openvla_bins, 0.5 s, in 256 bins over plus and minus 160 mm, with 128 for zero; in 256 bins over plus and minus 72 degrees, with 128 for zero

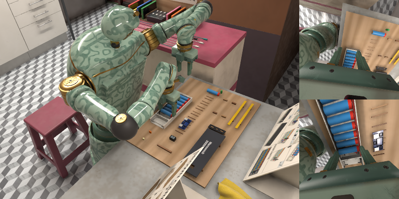R 79 48 1157, 8 74 67, 77 38 -51, 64. L 163 -136 1212, 8 74 66, 77 38 -52, 44. Base. Camera 851, -8 -75 -66

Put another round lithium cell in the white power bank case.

128 127 129 128 128 128 160 128 128 128 128 128 128 102 128 128 128
